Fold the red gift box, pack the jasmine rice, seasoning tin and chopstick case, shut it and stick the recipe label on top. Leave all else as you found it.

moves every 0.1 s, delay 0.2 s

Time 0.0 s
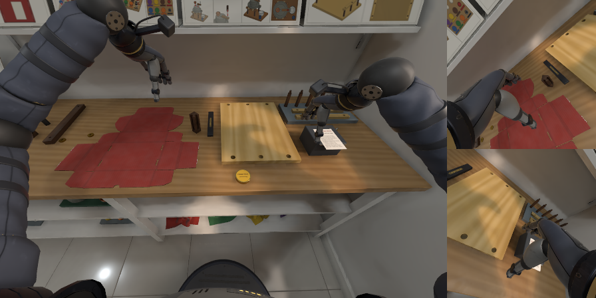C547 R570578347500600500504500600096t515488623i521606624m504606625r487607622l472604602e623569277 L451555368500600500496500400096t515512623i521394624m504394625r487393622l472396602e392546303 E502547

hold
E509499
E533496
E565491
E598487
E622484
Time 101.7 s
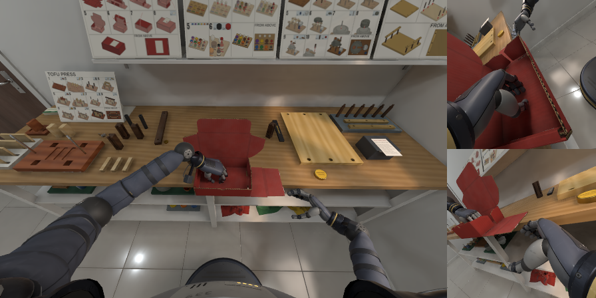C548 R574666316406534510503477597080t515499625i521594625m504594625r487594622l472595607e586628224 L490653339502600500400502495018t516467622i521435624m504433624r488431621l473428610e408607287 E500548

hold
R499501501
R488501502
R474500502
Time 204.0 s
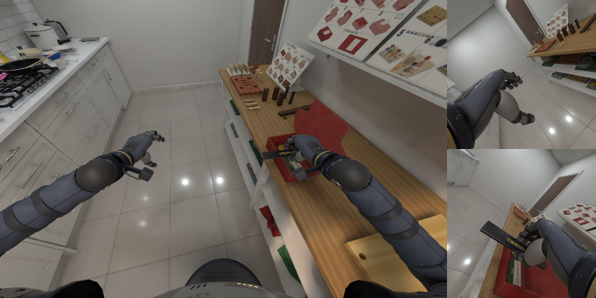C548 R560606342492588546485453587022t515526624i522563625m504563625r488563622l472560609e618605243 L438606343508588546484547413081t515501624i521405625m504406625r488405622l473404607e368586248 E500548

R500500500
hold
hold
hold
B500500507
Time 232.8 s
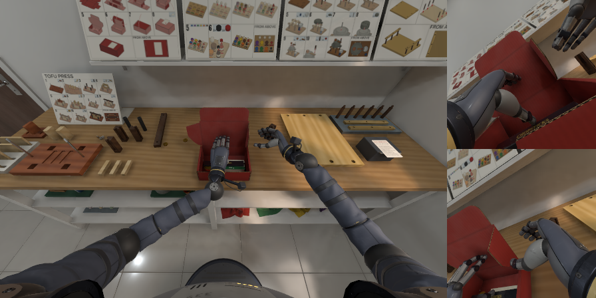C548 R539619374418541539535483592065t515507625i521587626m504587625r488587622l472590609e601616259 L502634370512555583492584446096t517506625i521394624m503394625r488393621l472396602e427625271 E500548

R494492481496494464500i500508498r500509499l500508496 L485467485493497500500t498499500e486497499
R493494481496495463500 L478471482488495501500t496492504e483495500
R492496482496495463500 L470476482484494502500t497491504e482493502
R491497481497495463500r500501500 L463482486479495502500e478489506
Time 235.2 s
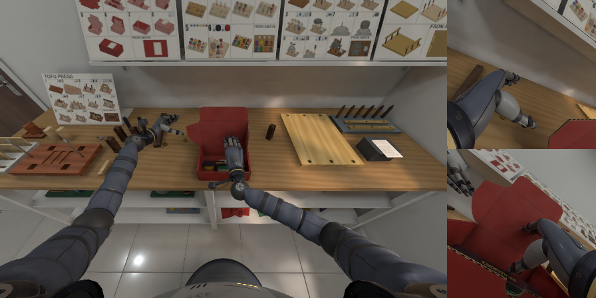C548 R504635370489554583493416554092t514497625i521601626m504607625r488607622l472605602e578622274 L443621401584537539535516408096t515512623i521394624m504394625r488393621l472396602e409613281 E500548

Rt502484495
Rt502482495
Rt503480494
Rt503478493
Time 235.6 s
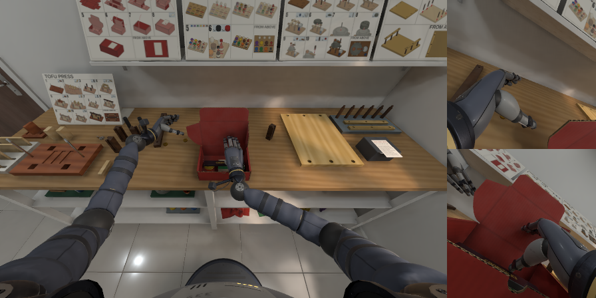C548 R503635370489555583493416554091t514498626i521602626m504606625r488607622l472605602e579622274 L444621401584538539535516408096t515512623i521394624m504394625r488393621l472396602e409613281 E500548

Rt503477492 L500502504
Rt503476491
Rt503475491 L500502503
Rt503474489
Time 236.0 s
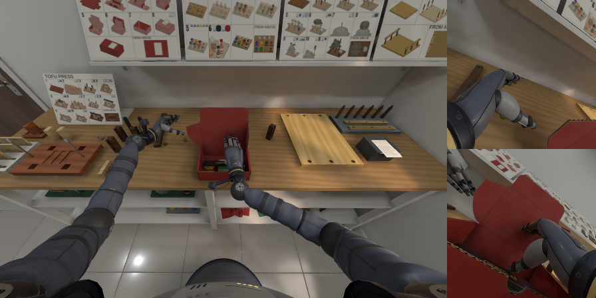C548 R504635370489555583493416554093t514496625i521602626m504606626r488607622l472605602e579622274 L444621402584538539535517408096t515512623i521394624m504394625r488393621l472396602e410613282 E500548

Rt503473488
Rt503472487m499502499
Rt503471487
Rt503471486
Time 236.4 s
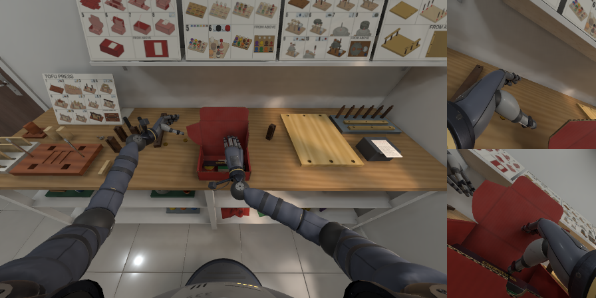C548 R504634371489554583493416554094t515494625i521602625m504605626r488607622l472605602e579621274 L444621402584538539535516408096t515512623i521394624m504394625r488393621l472396602e410613282 E500548

Rt504470486
Rt504469485
Rt504469485i500504499
Rt504468484m500502500
Rt504467483
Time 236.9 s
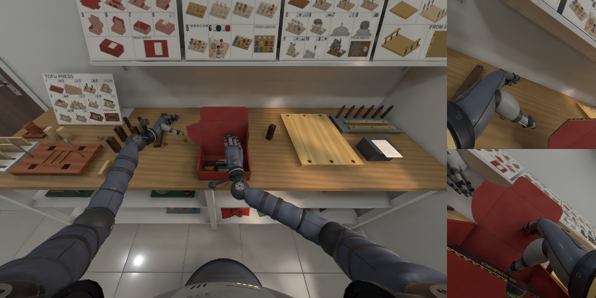C548 R504634371489554583493416554096t515493625i521602625m503606625r488607622l472605602e579621274 L444621402584538539535516408096t515512623i521394624m504394625r488393621l472396602e410613282 E500548

Rm501502500
Rt503468484
Rt503468484
hold
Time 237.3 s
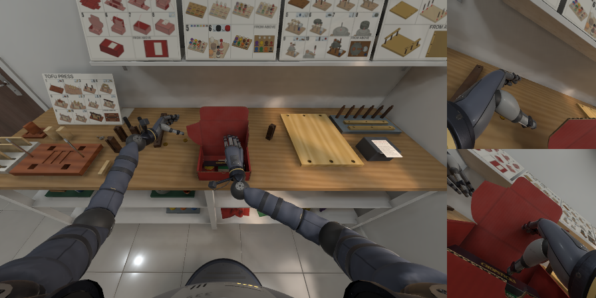C548 R504634371489554584493416553096t516492624i521606624m504607625r488607622l472605602e579621274 L444621402584538539535516408096t515512623i521394624m504394625r488393621l472396602e410613282 E500548

Rm500501500
Rt503467483
hold
Rt503466482
hold
Rm500501501
Rt503467483
hold
Rt503468483
Rm500501499
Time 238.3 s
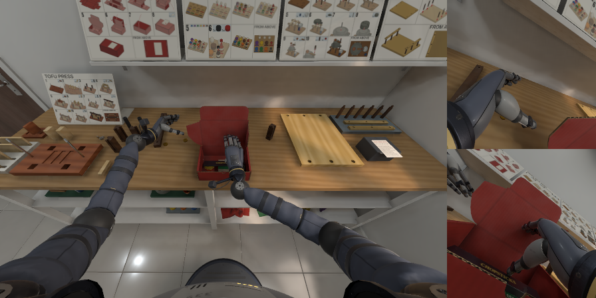C548 R504634371489554584493416553096t515491624i521606624m504606626r488607622l472605602e578621274 L444621402584538539535516408096t515512623i521394624m504394625r488393621l472396602e410613282 E500548

Rt503468484
Rt503469484
hold
hold
Rt504470485
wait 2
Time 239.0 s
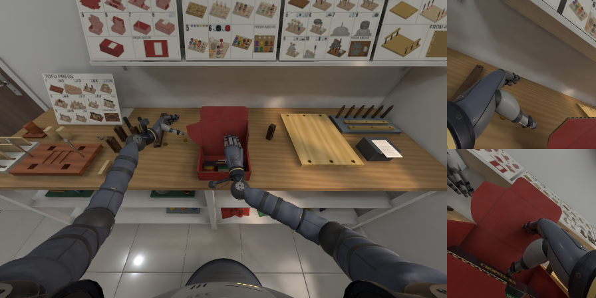C548 R504634371489554584493416553096t515491624i521606624m504606625r488607622l472605602e579621274 L444621402584538539535516408096t515512623i521394624m504394625r488393621l472396602e410613282 E500548

hold
hold
Rt504469484
Rm499501500
hold
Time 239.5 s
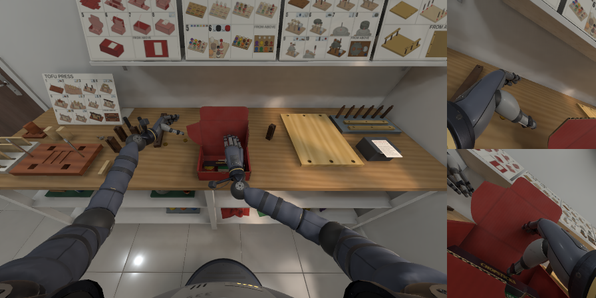C548 R504634371489554584493416553096t515491624i521606624m504607625r488607622l472605602e579621274 L444621402584538539535516408096t515512623i521394624m504394625r488393621l472396602e410613282 E500548

Rt503468483
hold
Rt504467482m500501500
hold
Rt504468483
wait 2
L520502500t500486502i500508501m500508500r500510500l500506503
Rt503467482 L537502497t500482502i500512501m500512500r500513500l501508504
L534502486t500485501i500513500m500512500r500513500
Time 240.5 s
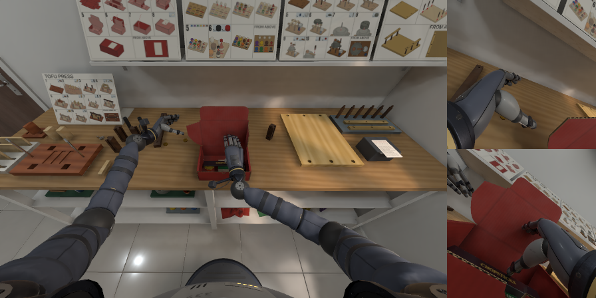C548 R504634371489554584493416553096t516491624i521606624m504607625r488607622l472605602e579621274 L444621402584538539535516408096t515512623i521395624m504394625r488394621l472396602e410614281 E500548

L520501475t500490500i500511500m500512500r500513500l500504502
L512502467t500496500i500505500m500510500r500506500l500510503
Rt503468483 L514502466t500498500i500505500m500505500r500505500
L520502472t500498500i500501500m499500500
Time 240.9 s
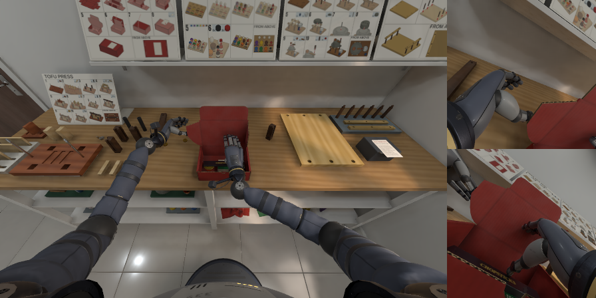C548 R504634371489553584493415553096t516491624i521606624m504606625r488607622l472605602e578621274 L456621393584538539535517408065t515491625i521412625m504411625r488412621l472405607e410619273 E500548

Rt504469483 L527502479t500492499i500505500m500501500
Rt504469484 L533502490t500504500i500502500m500502500
Rt503469484 L534502500t501509500i500501500
Rt504470485m501501500 L523502504t502512500
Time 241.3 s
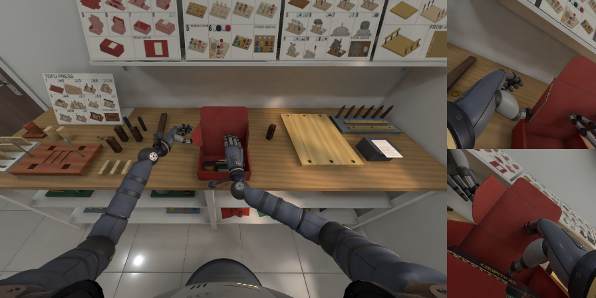C548 R504634371489553584493415553096t515491624i521606624m504606625r488607622l472605602e579621274 L465621382584538539535516408052t514482624i521416625m504414625r488414621l473413609e416625265 E500548

L510502504t503509500
Lt502505500
Rt502470485m500499500 Lt502503500
Lt502501500
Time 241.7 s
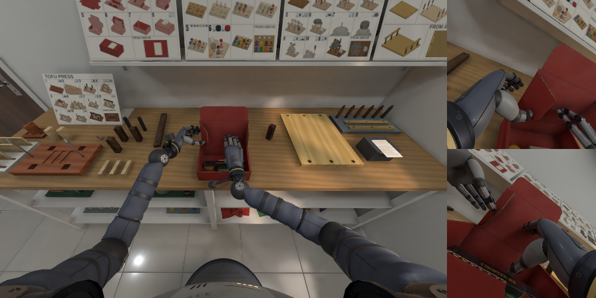C548 R504634371489554584493416553096t516491624i521606624m504607625r488607622l472605602e578621274 L473622382584538538535516408063t515493624i521416625m504415625r488415621l473413609e420626266 E500548

Rt501470484 L501501502t502500500
Lt501499500
Rt501469484 Lt501498500
Lt501497501
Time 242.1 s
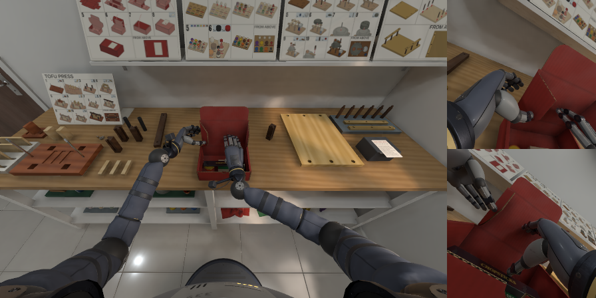C548 R504634371489554584493416553096t515491624i521606624m504606625r488607622l472605602e579621274 L473621382584538538535516408064t515495624i521416625m504415625r488415621l473413609e420626266 E500548

Lt501496501
L503502502499500500500t500490500i500508500m500508500r500509500l500510500
Rt501469483 L507502502499501499500t500489500i500512500m500512500r500512500l500513500
L510501501499502499500t500489500i500512500m500512500r500512500l500512500
Rt502469484 L511501501498503500500t500489500i500512500m500512500r500512500l500513500
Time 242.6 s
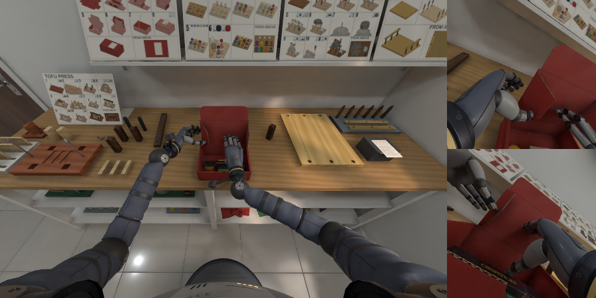C548 R504634371489554584493416553096t515491624i521606624m504606625r488607622l472605602e579621274 L474622382585538538534516407055t515490625i521420626m504420626r488420621l473419609e421626266 E500548

L510501501498504500500t501490500i500512500m500512500r500511500l500511500
Rt502470484 L507501502498504499500t501489500i500506500m500506500r500505500l500505500
Rt502470485 L504500502498504499500t502495500r500505500l500504500
L504500502498504500500t502494498i500504498m500500499r500505500l500504500
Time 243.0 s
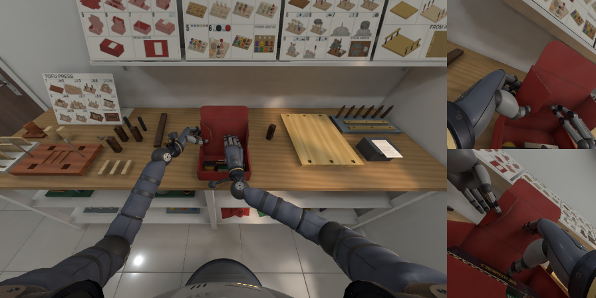C548 R504634371489554584493416553096t514491624i521606624m504606625r488607622l472605602e579621274 L478622381587538532530513405028t513478625i521435626m504436626r488435621l473435609e420625268 E500548

Rt503471485 L504501503498504500500t503493498i500507498m500504499r500506500l500504500
L504501503498505499500t503492498i500508498m500505499r500501500l500505500
L504501502498505499500t502492499i500507499r500502499
L504500502498505499500t502492499i500507499r500502499
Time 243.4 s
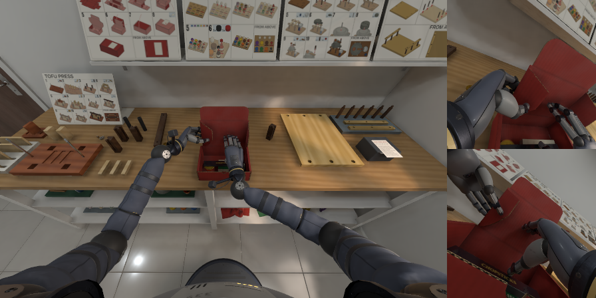C548 R504634371489554583493416554096t514491624i521606624m504606625r488607622l472605602e579621274 L479621381589538526524511403021t514474624i521438625m504438625r488439622l473439609e418623271 E500548

Rt502470485 L505500502498505500500t502491498i500508498m500503499r500501500
L506501501498505500500t501491498i499509498m500505499
Rm500501500 L507501501498505499500t501490498i499510498m500505499r500501500l501501500
L508501501497505499500t501491498i499510497m500505499l502502499
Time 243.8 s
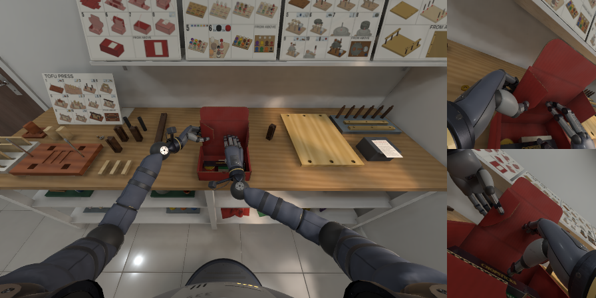C548 R504634371489554584493416553096t514491624i521606624m504606625r488607622l472605602e579621274 L480621381591538519517508402014t514469623i521440625m504440625r487440621l472441609e416620274 E500548

Rt502470484 Lt502491498i500510497m500506498l502503499
Rt502469484 L505501500499502500500t502491498i500510497r500501500l501501500
Rt502469483m500502500 Lt502495499i500508498m500504499l500499500
Lt501500500i500506498m500503500
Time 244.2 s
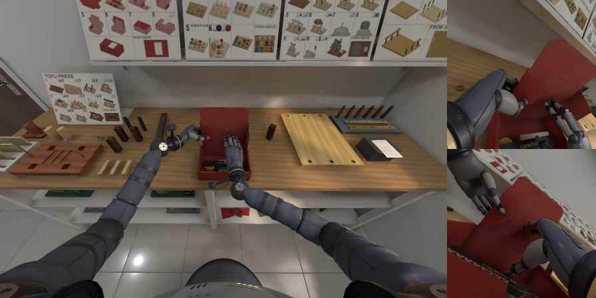C548 R504634370489553584493415553096t514491624i521606624m504605625r488607622l472605602e579621274 L481621382592538513512505401005t514463622i521443625m504444624r487441621l473443609e416619276 E500548

Rm500503501 Lt501502501i500505499m500502500
Rt503469484 Lt501504501i500504499
Rt503470484 Lt501504501i500503499l500499500
Rt503470485m500504500 Lm501502499
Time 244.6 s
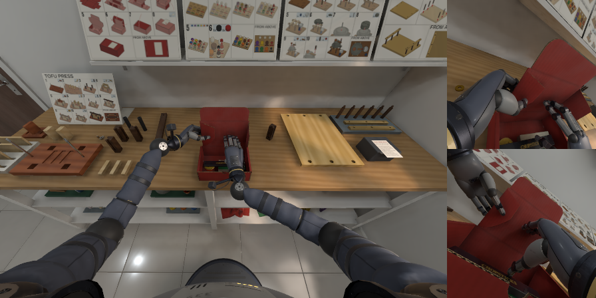C548 R504634371489552584493415552096t514491624i521606624m504605625r488607622l472605602e579621274 L481621382592538513512505401007t514465623i521443626m504443625r488442621l473442609e416619276 E500548

Rt504470485 Lt500502500i500503499
Lm500502499l500499500
Rt504470485 Lt501501500m500501499
hold
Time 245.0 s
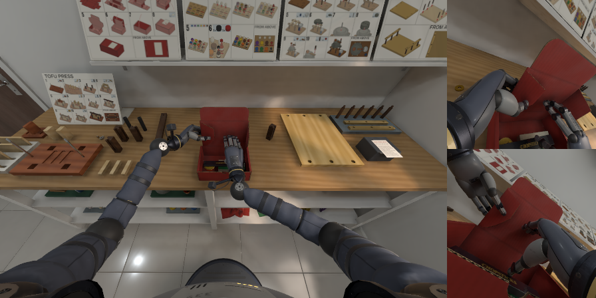C548 R504634370489553584493415553096t514492624i521606624m504606626r488607622l472605602e579622274 L481621382592538513511505401012t514469624i521442626m504442625r488442621l473441609e416619277 E500548

Rm500504499 Lm500502500l500499500
Lm500502500r500499500
Rt503469484 Li500503499
Rm499504499 L501501502l500499500
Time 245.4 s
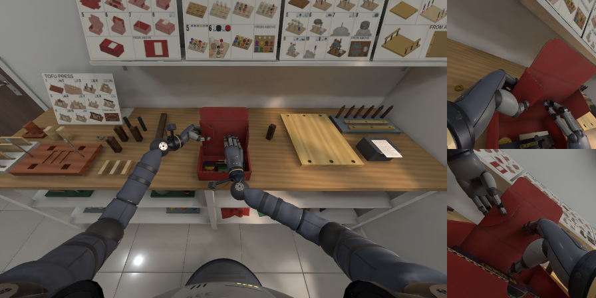C548 R504634370489553584493415553096t514491624i521606624m504606625r488607622l472605602e579621274 L481621381592538513511505401014t514470624i521441626m504442626r487441621l473439609e416619277 E500548

Rt504469484
hold
Ll500499500
hold
Rt504469484 L500501502
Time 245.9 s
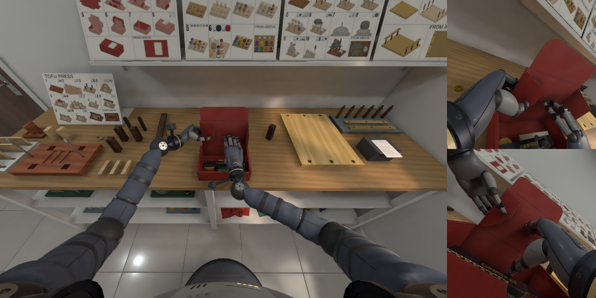C548 R504634371489554584493416553096t514492624i521606624m504606625r488607622l472605602e579621274 L481621382592538512511505401014t514471624i521441626m504442626r487441621l473438609e416619277 E500548

hold
Rt504470485
hold
L501501501t500499500i500502499m500501499
Lt500499500i500501500m500501500
Rt503470485m500503500 Lt500501500i500499500m500499500r500499500l500499500
Lt500503500i500498500m500497500r500497500l500497500
Lt500504500i500496500m500496500r500496500l500496500
Rt503470485 Lt501506500i500494500m500493500r500493500l500494500
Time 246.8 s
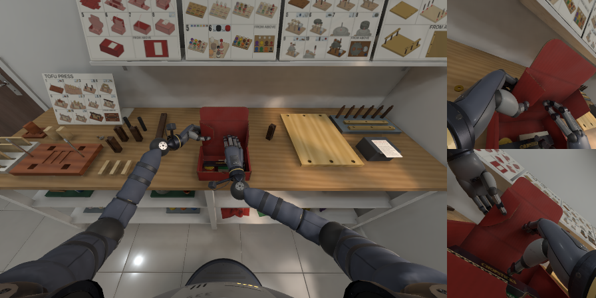C548 R504634371489554584493416553096t514492624i521606624m504607625r488607622l472605602e579621274 L481621382592538512511505401016t514471624i522440626m504441626r487440621l473437609e416619277 E500548

Lt501514500i500484499m500485500r500486500l500487500
Rt502470485 Lt502524499i500478499m500481499r500479500l499480501
Rm499501500 Lt502524498i500484499m500483499l500484500
Rm499500500 Lt501518498
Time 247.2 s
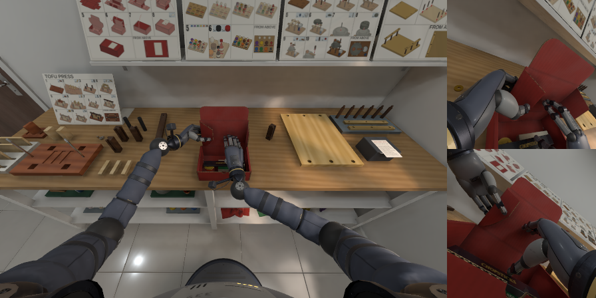C548 R504634371489554583493416554096t515491624i521606624m504608625r488607622l472605602e579621274 L481621382592538512511505401040t514483624i522428626m504429626r487428621l472426609e416619277 E500548

Rt501470484 Lt502509499
Rm500499500 Lt501502500
Rt502470484 Lt500498501
Rm501499500 Lt499495501i499500500
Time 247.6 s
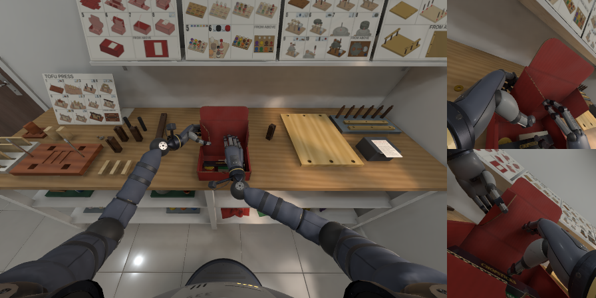C548 R504634371489554583493416553096t514491624i521606624m503608625r488607622l472605602e579621274 L481621382592538512511505401075t517505622i522416625m504415625r487415621l472413609e416619277 E500548

Lt499493501
Rt502471485 Lt498492500
Rm500499500 Lt498493500
Lt498494500
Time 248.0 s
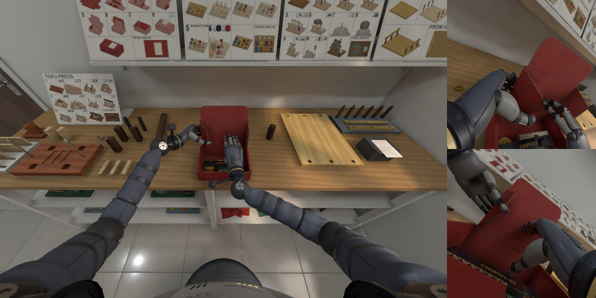C548 R504634371489554584493416553096t515491624i521606624m504607625r488607622l472605602e578621274 L481621382592538512511505401071t517501624i521416625m504415625r487415621l472413609e416619277 E500548

Rt502472485 Lt497495500
Lt497495500
Rt501472486 L498502503
L496502503501498500500t496495500
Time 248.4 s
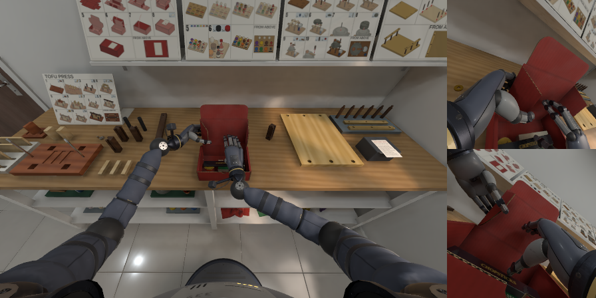C548 R504634371489554583493416554096t515491624i521606624m504607625r488607622l472605602e578621274 L481621382592538512511505401066t517496624i521416625m504415625r487415621l472413609e416619277 E500548

Rt501472486 L493501503501496500500t496495500
Rt501473486 L491500504501496501500t496495501
L488499505502495501500t496495501
Rt502473486 L482499501503493501500
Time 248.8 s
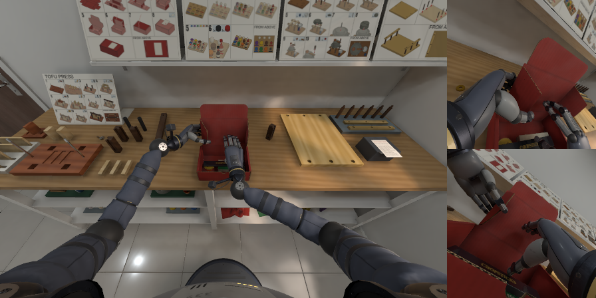C548 R504634371489554583493416554096t515492624i521606624m504607625r488607622l472605602e578621274 L480620382591537516515506401065t516496624i521416625m504415625r487415621l472413609e415620276 E500548

Rt502473487 L476497497504491501500t497494500
Rt502474487 L470497496505489501500
Rt502474488 L469499493505489502500t500492500i500504500m500501500r500504500l500504500
Rt502474488 L473502486504492501500t503483500i500510500m500505500r500506500l500506500
